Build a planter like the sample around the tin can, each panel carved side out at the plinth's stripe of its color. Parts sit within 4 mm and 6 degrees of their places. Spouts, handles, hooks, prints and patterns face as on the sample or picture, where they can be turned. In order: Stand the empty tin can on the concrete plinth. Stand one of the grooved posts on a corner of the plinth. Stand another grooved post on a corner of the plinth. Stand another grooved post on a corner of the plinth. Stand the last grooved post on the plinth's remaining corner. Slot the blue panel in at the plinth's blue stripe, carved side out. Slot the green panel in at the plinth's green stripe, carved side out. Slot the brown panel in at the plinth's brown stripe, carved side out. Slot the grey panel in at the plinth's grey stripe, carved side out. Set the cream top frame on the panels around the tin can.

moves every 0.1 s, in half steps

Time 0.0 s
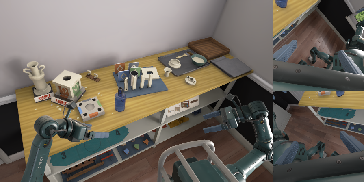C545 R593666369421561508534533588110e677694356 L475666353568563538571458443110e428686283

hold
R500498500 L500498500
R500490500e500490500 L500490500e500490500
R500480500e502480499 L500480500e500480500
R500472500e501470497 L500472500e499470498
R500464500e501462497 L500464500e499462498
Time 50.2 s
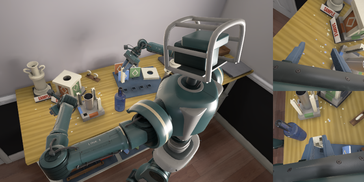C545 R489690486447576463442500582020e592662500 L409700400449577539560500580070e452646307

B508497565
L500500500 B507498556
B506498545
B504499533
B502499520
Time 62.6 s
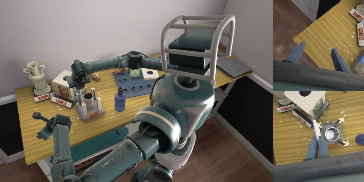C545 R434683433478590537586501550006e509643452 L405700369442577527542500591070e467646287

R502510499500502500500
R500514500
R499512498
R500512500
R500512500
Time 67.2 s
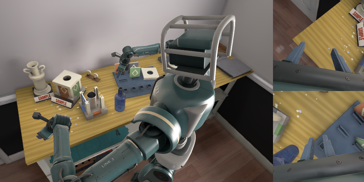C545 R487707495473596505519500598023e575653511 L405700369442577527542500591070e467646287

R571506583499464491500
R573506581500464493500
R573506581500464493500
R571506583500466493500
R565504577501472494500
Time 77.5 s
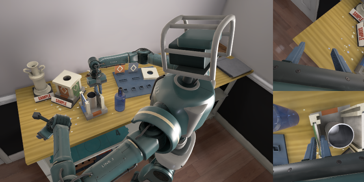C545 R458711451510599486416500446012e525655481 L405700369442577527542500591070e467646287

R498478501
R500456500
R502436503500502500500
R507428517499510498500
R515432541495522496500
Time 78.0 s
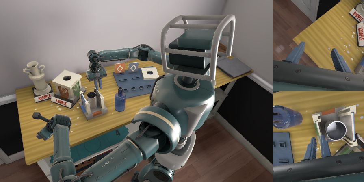C545 R459698453509598485414500449012e525649484 L405700369442577527542500591070e467646287

R521448558492530496511
R523466561491534497500
R522480559491536497500
R522488559491536497500
R521494561492536498500
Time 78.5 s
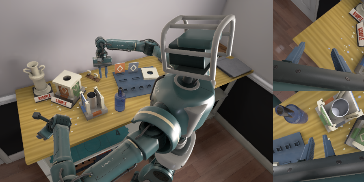C545 R465689469506596474402500478023e535647494 L405700369442577527542500591070e467646287

R521496561490536499500
R521498561490534499500
R522500562490534499500
R522500562490536499500
R520502563491536501500
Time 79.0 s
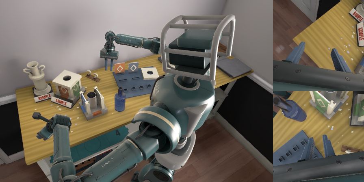C545 R470689484497594465400500509023e547649502 L405700369442577527542500591070e467646287

R520504563491536501500
R520504563491536504500
R520504563491536504500
R519506562491536504500
R517506563492536505500
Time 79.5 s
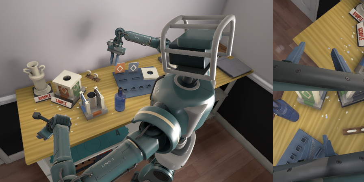C545 R476690503480589460411500545023e560651508 L405700369442577527542500591070e467646287

R518510564493536504500
R518510564493536504500
R518512564493536507500
R518516564493536507500
R518518564494536509500
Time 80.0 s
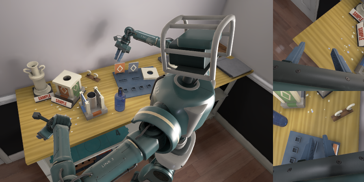C545 R481693521462585464432500573023e571653510 L405700369442577527542500591070e467646287

R517520563496534508500
R519526562496534508500
R517534558496534508500
R516546554497530507500
R512550540499520506500
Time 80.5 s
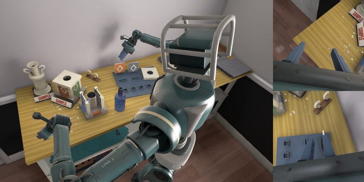C545 R486701538446580475458500591023e579657511 L405700369442577527542500591070e467646287

R507544522499510503500
R503528508e499506498
R499512503500502500500e500496500
hold
hold
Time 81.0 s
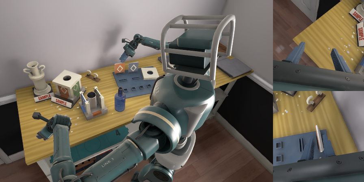C545 R487708541443579477463500593023e579658510 L405700369442577527542500591070e467646287

hold
R499510496
R498522494
R498530497
R499530498
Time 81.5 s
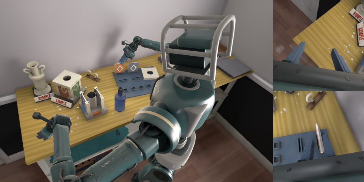C545 R486713540443579477463500593023e579660510 L405700369442577527542500591070e467646288

R500526500
R500522500
R500514500
R500504500
hold
R500498500500500500483
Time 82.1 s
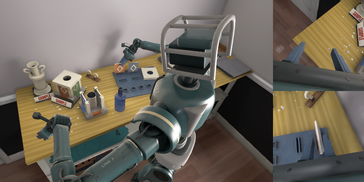C545 R486717540443579477463500593023e578662509 L405700369442577527542500591070e467646288

hold
hold
hold
hold
hold
R500488500
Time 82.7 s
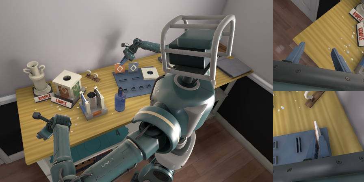C545 R486717540443579477463500593006e578661509 L405700369442577527542500591070e467646288

R500472500
R498454494
R496444483
R487436463500498500500
R481434438500496500500
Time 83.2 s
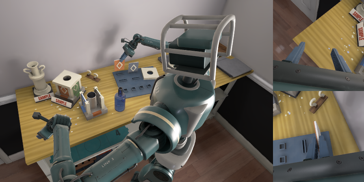C545 R485704536444579477462500593006e581657511 L405700369442577527542500591070e467646288

R476442420500494500500
R475454411
R472462406498496501500
R471468404498494501500
R471472402500494500500
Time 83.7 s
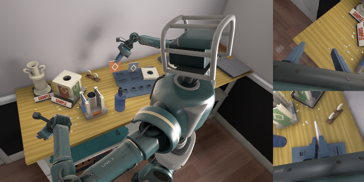C545 R478692512445579474458500591006e582653511 L405700369442577527542500591070e467646288

R470476400500494500500
R470480400498494501500
R470482400498494501500
R470482400500494500500e459494496
R471480402
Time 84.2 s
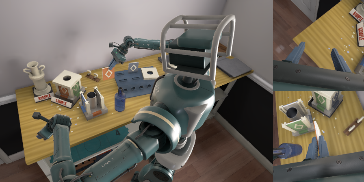C545 R470686484446579472454500589006e573653511 L405700369442577527542500591070e467646288

R473480401500496500500
R472482399498494501500
R470484400498494501500
R470482400500494500500
R471482402500494500500
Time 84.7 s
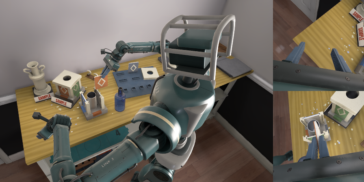C545 R462681456448580469450500586006e557652506 L405700369442577527542500591070e467646288

R472484403
R476490413500496500500
R479500428e451492473
R485510455
R495518477
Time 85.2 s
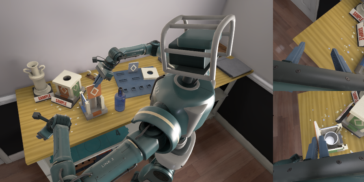C545 R456680435449580468447500585006e542651499 L405700369442577527542500591070e467646288

R499514491
hold
hold
hold
R501504502
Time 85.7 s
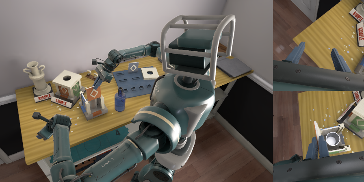C545 R455682434449580468447500585006e542652498 L405700369442577527542500591070e467646288

R502510499
R502512499
R500512500
R500512500
R500510500
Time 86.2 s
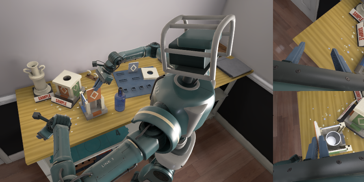C545 R456686434449580468447500585006e542654498 L405700369442577527542500591070e467646287

R500506500
hold
hold
hold
R502514499
R502528499
